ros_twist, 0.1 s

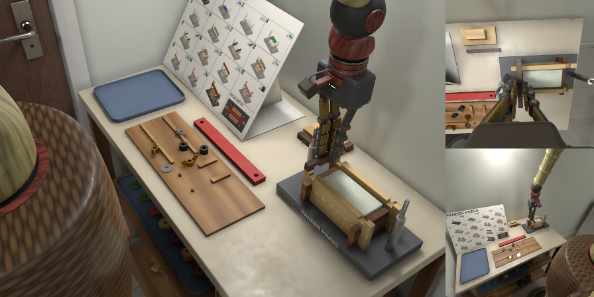R 614 27 138, 1 0 -100, 15 -99 0, 11. Camera 140 -510 732, 32 69 -66, 91 -42 0

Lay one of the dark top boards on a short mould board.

twist: {linear: {x: 0.001, y: 0.004, z: -0.026}, angular: {x: 0.00, y: 0.00, z: 0.00}}
gripper: {position: 0.007}
